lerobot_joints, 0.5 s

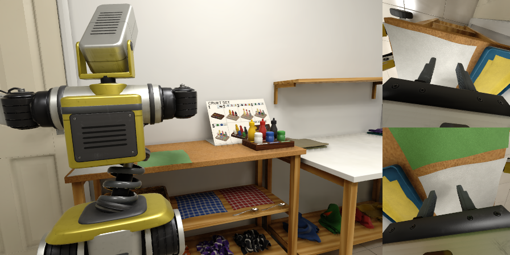R joints 93 21 -92 93 -86 83 -16, 445 -19 86, 2 11 -99, -100 3 -1, 46. L joints 96 46 -96 102 -83 82 -36, 450 177 85, 1 -10 -99, 100 -3 1, 46. Torso joints 348. Base. Camera -627 -72 301, 96 -25 -15, -26 -97 -4
{"right_j1.pos": 92.9, "right_j2.pos": 20.8, "right_j3.pos": -91.6, "right_j4.pos": 93.0, "right_j5.pos": -86.3, "right_j6.pos": 83.2, "right_j7.pos": -16.1, "right_grip.pos": 42, "left_j1.pos": 96.0, "left_j2.pos": 46.4, "left_j3.pos": -95.9, "left_j4.pos": 102.1, "left_j5.pos": -83.4, "left_j6.pos": 82.3, "left_j7.pos": -36.5, "left_grip.pos": 42, "t1.pos": 348.4, "forward.pos": 0.0, "left.pos": 0.0, "turn_left.pos": 0.0}

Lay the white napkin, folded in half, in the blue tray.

{"right_j1.pos": 87.7, "right_j2.pos": 22.1, "right_j3.pos": -95.6, "right_j4.pos": 101.0, "right_j5.pos": -92.3, "right_j6.pos": 78.2, "right_j7.pos": -9.6, "right_grip.pos": 42, "left_j1.pos": 91.2, "left_j2.pos": 50.3, "left_j3.pos": -100.3, "left_j4.pos": 110.5, "left_j5.pos": -89.4, "left_j6.pos": 75.9, "left_j7.pos": -31.9, "left_grip.pos": 42, "t1.pos": 349.6, "forward.pos": -0.1, "left.pos": 0.0, "turn_left.pos": 0.0}
